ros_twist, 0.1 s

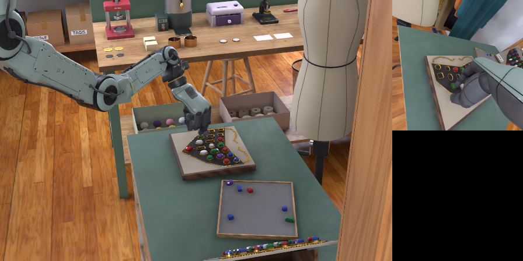R 665 303 61, -5 8 -100, 51 -86 -10, 11, tips 19 34 149, 21 76 150, 8 52 89, -13 49 79. Camera 53 -1232 993, 32 81 -49, 92 -39 -3

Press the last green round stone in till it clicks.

twist: {linear: {x: 0.000, y: -0.007, z: -0.046}, angular: {x: 0.00, y: 0.00, z: 0.00}}
gripper: {position: 0.012}
thumb: {thumb_x: 0.000, thumb_y: 0.000, thumb_z: 0.000}
index: {index_x: 0.000, index_y: 0.000, index_z: 0.000}
middle: {middle_x: 0.000, middle_y: 0.000, middle_z: 0.000}
ring: {ring_x: 0.000, ring_y: 0.000, ring_z: 0.000}
